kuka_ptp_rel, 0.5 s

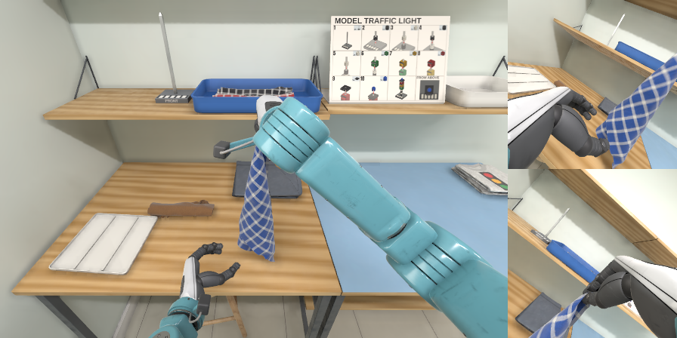R joints 69 7 -49 107 -2 -94 53, 584 -19 1218, 59 6 -81, 81 -4 59, 0, tips 13 41 125, 20 50 125, 3 48 125. L joints 10 27 -50 117 -43 -53 145, 468 67 953, 66 -68 -31, -72 -69 0, 50, tips 15 -14 124, 21 -79 126, 4 -79 125. Torso joints 359. Base. Head 0 34. Camera 140 0 1433, 83 0 -56, 0 -100 0

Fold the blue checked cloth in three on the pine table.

R: PTP_REL {A1 1.19, A2 -5.90, A3 -4.52, A4 -5.44, A5 -10.96, A6 -8.93, A7 8.46}
L: PTP_REL {A1 -1.71, A2 -6.63, A3 -1.33, A4 -2.30, A5 -6.85, A6 -4.17, A7 0.26}
L: GRIP(50.1)
